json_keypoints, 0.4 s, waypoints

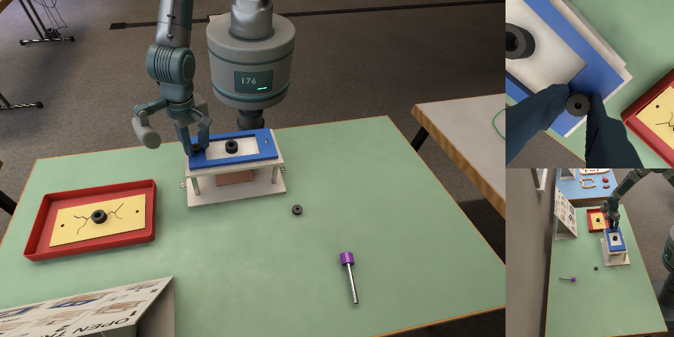R 549 -201 156, 1 -1 -100, 57 -82 1, 28. Base. Camera 1069 -74 695, -64 5 -77, 7 100 1
{"arm": {"points": [547.5, -200.5, 276.3, 535.0, -181.5, 156.1, 562.1, -220.8, 156.5]}, "base": [0.0, 0.0, 0.000]}

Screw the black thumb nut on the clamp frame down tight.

{"arm": {"points": [547.8, -200.6, 275.9, 530.4, -174.1, 155.8, 566.4, -226.8, 156.0]}}
